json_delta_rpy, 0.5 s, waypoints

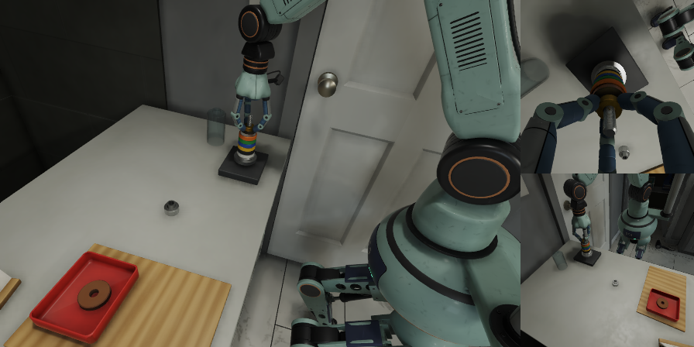R 428 -177 149, 0 0 -100, -40 92 0, 21, tips 0 -17 147, 18 11 147, -15 8 146. Base. Camera 282 487 521, 11 -78 -62, -96 -23 13

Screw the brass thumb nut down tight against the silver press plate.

{"arm": {"position": {"x": -0.8, "y": 0.2, "z": -0.1}, "rotation": {"roll": 0.1, "pitch": 0.1, "yaw": -62.6}, "grip": 0.04, "thumb": {"thumb_x": 0.0, "thumb_y": 14.4, "thumb_z": -7.0}, "index": {"index_x": -15.7, "index_y": -9.5, "index_z": -8.6}, "middle": {"middle_x": 13.3, "middle_y": -7.4, "middle_z": -7.5}}, "base": {"forward": -0.2, "left": 0.0, "turn_left": 0.0}}
